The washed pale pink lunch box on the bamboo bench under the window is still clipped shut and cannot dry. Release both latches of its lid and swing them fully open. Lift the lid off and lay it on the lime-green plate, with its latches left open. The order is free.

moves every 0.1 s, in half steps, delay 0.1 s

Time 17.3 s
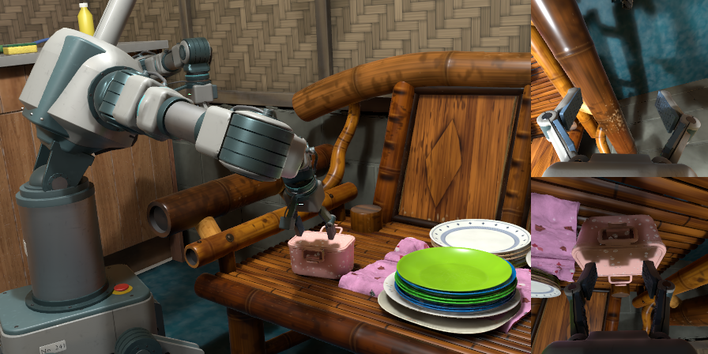C515 R515621574520588542410499544063e489550477 L450577661500600500453500588096e404538724

R473522452
R485516472
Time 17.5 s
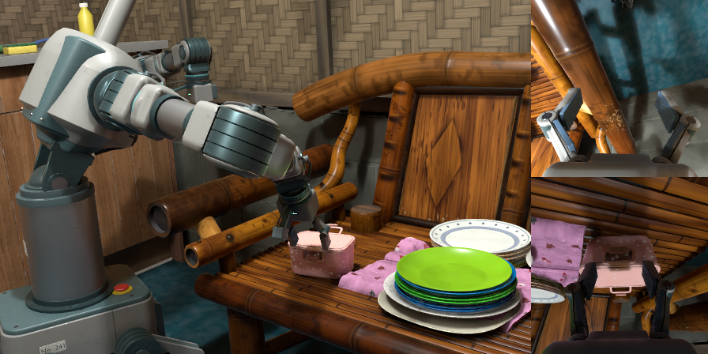C515 R512623567520589541410500544063e484547472 L450577661500600500453500588096e404538724

R493508489499500502500
hold
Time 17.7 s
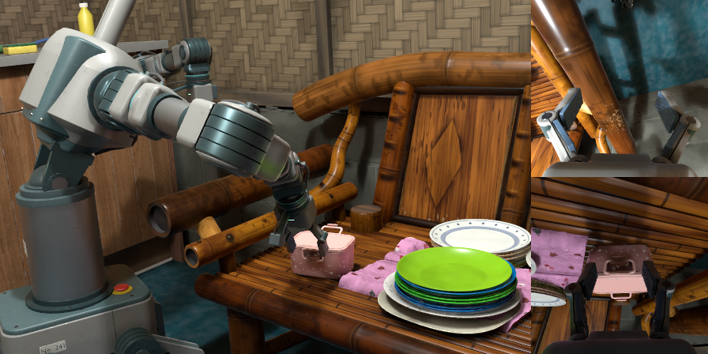C515 R511625564519589540410500544063e482545470 L450577661500600500453500588096e404538724

hold
hold
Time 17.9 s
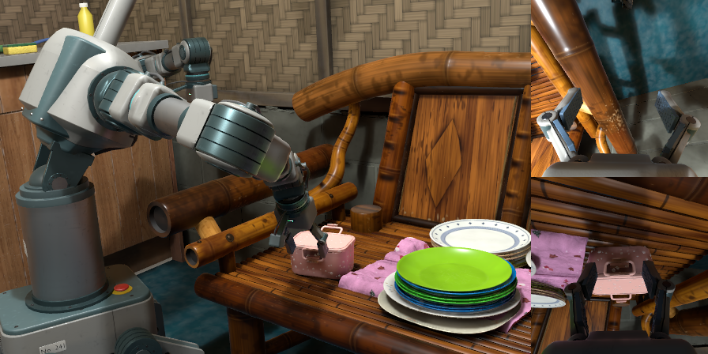C515 R511626564519590540410499544063e482545470 L450577661500600500453500588096e404538724

R502502508491500504500
R505508515480500509500
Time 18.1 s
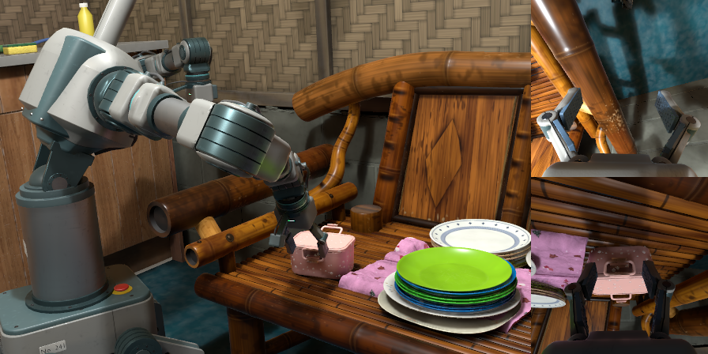C515 R511626564519590539410499544063e482545470 L450577661500600500453500588096e404538724

R508512517474500512500e552532549
R507512519474500512500e555526556
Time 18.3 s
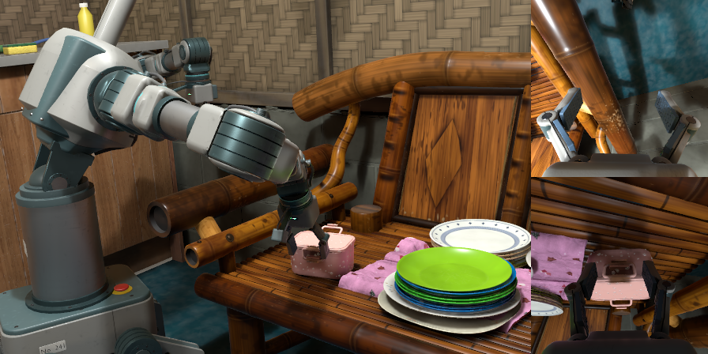C515 R512627566515594532410499544063e486548474 L450577661500600500453500588096e404538724

R505512518476500511500e547528556
R505510515480500509500e537526547
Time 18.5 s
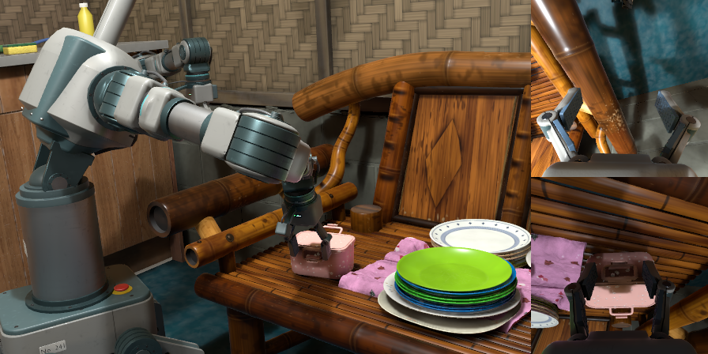C515 R513629568510597522410499544063e492551479 L450577661500600500453500588096e404538724

R502504508488500504500e523516531
hold
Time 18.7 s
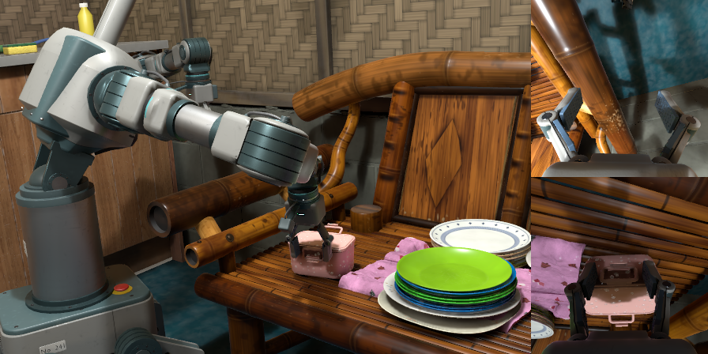C515 R513630570507598516410499544063e496554484 L450577661500600500453500588096e404538724

hold
R498496499500500500490
